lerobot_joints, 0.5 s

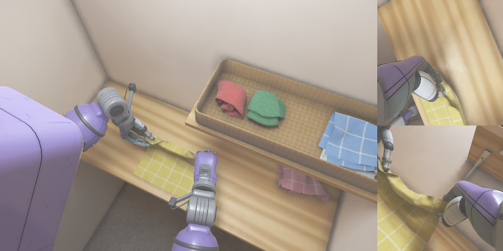R joints 13 5 -14 110 9 -40 -5, 495 -64 899, 46 16 -87, 83 28 49, 0, tips 15 44 122, 21 55 125, 5 52 124, -12 49 122. L joints 48 27 -31 90 47 -99 131, 496 134 898, 14 -72 -68, 13 -67 73, 0, tips 15 -43 122, 21 -55 125, 4 -54 124, -13 -51 122. Torso joints 505. Base. Camera 183 -213 1748, 42 26 -87, 44 -90 -5
{"right_j1.pos": 12.9, "right_j2.pos": 4.8, "right_j3.pos": -14.0, "right_j4.pos": 109.6, "right_j5.pos": 9.0, "right_j6.pos": -39.8, "right_j7.pos": -4.8, "right_grip.pos": 0, "right_thumb_x.pos": 15.1, "right_thumb_y.pos": 44.2, "right_thumb_z.pos": 122.2, "right_index_x.pos": 20.9, "right_index_y.pos": 54.9, "right_index_z.pos": 125.1, "right_middle_x.pos": 4.5, "right_middle_y.pos": 51.9, "right_middle_z.pos": 124.4, "right_ring_x.pos": -12.4, "right_ring_y.pos": 49.2, "right_ring_z.pos": 121.8, "left_j1.pos": 48.1, "left_j2.pos": 26.6, "left_j3.pos": -30.8, "left_j4.pos": 89.7, "left_j5.pos": 46.5, "left_j6.pos": -99.0, "left_j7.pos": 131.2, "left_grip.pos": 0, "left_thumb_x.pos": 14.7, "left_thumb_y.pos": -43.4, "left_thumb_z.pos": 122.4, "left_index_x.pos": 21.1, "left_index_y.pos": -55.5, "left_index_z.pos": 125.0, "left_middle_x.pos": 3.8, "left_middle_y.pos": -54.5, "left_middle_z.pos": 123.9, "left_ring_x.pos": -12.7, "left_ring_y.pos": -50.8, "left_ring_z.pos": 121.8, "t1.pos": 505.3, "forward.pos": 0.0, "left.pos": 0.0, "turn_left.pos": 0.0}

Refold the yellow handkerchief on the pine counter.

{"right_j1.pos": 9.9, "right_j2.pos": 6.9, "right_j3.pos": -16.5, "right_j4.pos": 111.6, "right_j5.pos": 3.9, "right_j6.pos": -39.4, "right_j7.pos": 1.4, "right_grip.pos": 0, "right_thumb_x.pos": 16.3, "right_thumb_y.pos": 53.5, "right_thumb_z.pos": 118.5, "right_index_x.pos": 20.7, "right_index_y.pos": 47.1, "right_index_z.pos": 121.8, "right_middle_x.pos": 4.7, "right_middle_y.pos": 49.6, "right_middle_z.pos": 123.4, "right_ring_x.pos": -12.4, "right_ring_y.pos": 49.2, "right_ring_z.pos": 121.8, "left_j1.pos": 45.4, "left_j2.pos": 27.6, "left_j3.pos": -32.1, "left_j4.pos": 93.7, "left_j5.pos": 44.5, "left_j6.pos": -100.0, "left_j7.pos": 134.0, "left_grip.pos": 0, "left_thumb_x.pos": 16.6, "left_thumb_y.pos": -52.9, "left_thumb_z.pos": 118.3, "left_index_x.pos": 19.9, "left_index_y.pos": -46.8, "left_index_z.pos": 121.8, "left_middle_x.pos": 4.0, "left_middle_y.pos": -53.0, "left_middle_z.pos": 123.0, "left_ring_x.pos": -12.7, "left_ring_y.pos": -51.2, "left_ring_z.pos": 121.8, "t1.pos": 505.3, "forward.pos": -0.3, "left.pos": 0.0, "turn_left.pos": 0.0}
